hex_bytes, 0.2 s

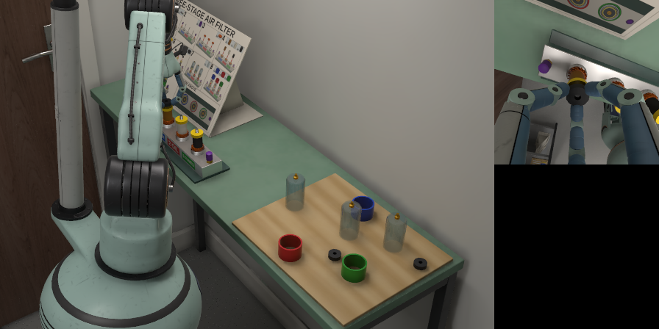R -232 1021 1700, 1 100 -1, 42 -1 -91, 23, tips 0 -19 146, 17 10 146, -16 10 145. Base. Camera 1991, -1 59 81, 100 1 0

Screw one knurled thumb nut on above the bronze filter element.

8037F98018037F789BF14800800800800800800800800800800800800
